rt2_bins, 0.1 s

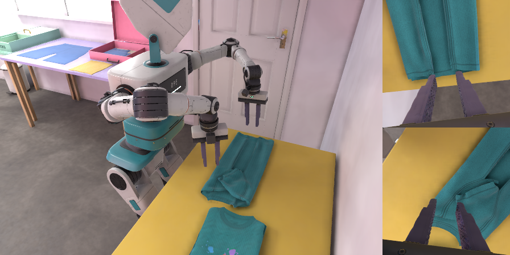R 353 -81 107, 6 4 -100, 85 53 7, 37. L 406 292 98, 9 0 -100, -100 -3 -9, 36. Base. Camera 683 -856 811, -40 74 -54, 88 47 -1

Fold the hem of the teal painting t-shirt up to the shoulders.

0 133 130 127 126 127 114 182 127 128 127 130 127 121 182 128 128 128
